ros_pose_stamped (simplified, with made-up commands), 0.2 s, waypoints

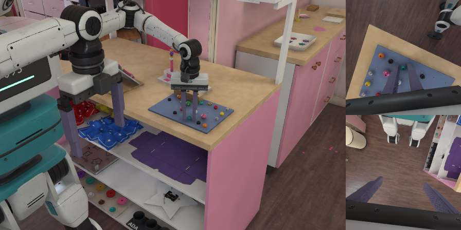R 371 37 235, 0 0 -100, 0 100 0, 128. L 329 514 25, 0 0 -100, -88 -47 0, 25. Base. Camera 853 -380 665, -47 71 -52, 84 55 -1
right_pose: {position: {x: 0.3706, y: 0.0367, z: 0.2353}, orientation: {x: 0.000, y: -1.000, z: 0.000, w: 0.000}}
right_gripper: {position: 0.1280}
left_pose: {position: {x: 0.3294, y: 0.5140, z: 0.0253}, orientation: {x: -0.858, y: 0.514, z: 0.000, w: 0.000}}
left_gripper: {position: 0.0250}
base: {forward: 0.0000, left: 0.0000, turn_left: 0.000}

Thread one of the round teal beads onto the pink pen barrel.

right_pose: {position: {x: 0.3699, y: 0.0371, z: 0.2356}, orientation: {x: 0.000, y: -1.000, z: 0.000, w: 0.000}}
left_pose: {position: {x: 0.3295, y: 0.5140, z: 0.0258}, orientation: {x: -0.861, y: 0.509, z: 0.000, w: 0.002}}
left_gripper: {position: 0.0120}
base: {forward: 0.0005, left: -0.0001, turn_left: 0.000}
